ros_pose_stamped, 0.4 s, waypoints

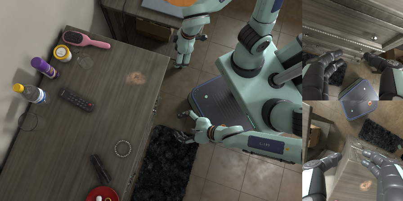R 433 -298 675, 13 5 -99, 40 91 10, 56, tips 0 -42 176, 15 37 178, -15 37 178. L 556 -16 558, 47 -47 -75, -47 -85 24, 58, tips 0 43 176, 15 -37 178, -15 -37 178. Camera 713 -2 1637, -8 -17 -98, -90 45 0
right_pose: {position: {x: 0.4329, y: -0.2975, z: 0.6748}, orientation: {x: 0.209, y: 0.975, z: 0.036, w: 0.061}}
right_gripper: {position: 0.0562}
right_thumb: {thumb_x: 0.0000, thumb_y: -0.0420, thumb_z: 0.1764}
right_index: {index_x: 0.0152, index_y: 0.0368, index_z: 0.1778}
right_middle: {middle_x: -0.0152, middle_y: 0.0368, middle_z: 0.1778}
left_pose: {position: {x: 0.5556, y: -0.0160, z: 0.5576}, orientation: {x: 0.914, y: -0.195, z: 0.298, w: 0.195}}
left_gripper: {position: 0.0580}
left_thumb: {thumb_x: 0.0000, thumb_y: 0.0430, thumb_z: 0.1764}
left_index: {index_x: 0.0152, index_y: -0.0375, index_z: 0.1782}
left_middle: {middle_x: -0.0152, middle_y: -0.0375, middle_z: 0.1782}

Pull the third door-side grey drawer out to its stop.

right_pose: {position: {x: 0.4292, y: -0.2462, z: 0.5972}, orientation: {x: 0.305, y: 0.946, z: 0.064, w: 0.086}}
right_gripper: {position: 0.0557}
right_thumb: {thumb_x: 0.0000, thumb_y: -0.0399, thumb_z: 0.1765}
right_index: {index_x: 0.0152, index_y: 0.0382, index_z: 0.1780}
right_middle: {middle_x: -0.0152, middle_y: 0.0382, middle_z: 0.1780}
left_pose: {position: {x: 0.5354, y: -0.0739, z: 0.4165}, orientation: {x: 0.812, y: -0.267, z: 0.463, w: 0.236}}
left_gripper: {position: 0.0558}
left_thumb: {thumb_x: 0.0000, thumb_y: 0.0401, thumb_z: 0.1770}
left_index: {index_x: 0.0152, index_y: -0.0382, index_z: 0.1784}
left_middle: {middle_x: -0.0152, middle_y: -0.0382, middle_z: 0.1784}
